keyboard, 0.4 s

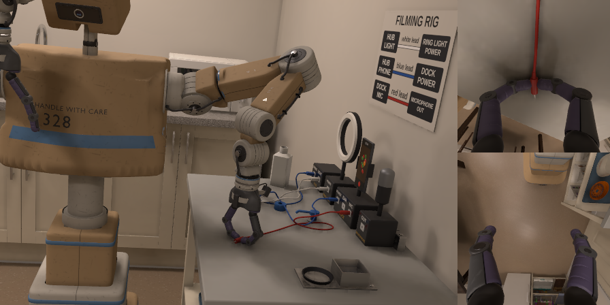R -421 236 918, 0 100 0, 99 0 13, 126, tips 0 -74 146, 0 74 147. L 86 535 1130, 0 100 0, 72 0 -69, 7, tips 0 13 129, 0 -11 130. Base. Camera 533, 3 26 96, 99 -11 0

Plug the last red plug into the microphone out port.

L> d1 r12 q1 x7 thumb 0 -9 -6 index 0 11 -9
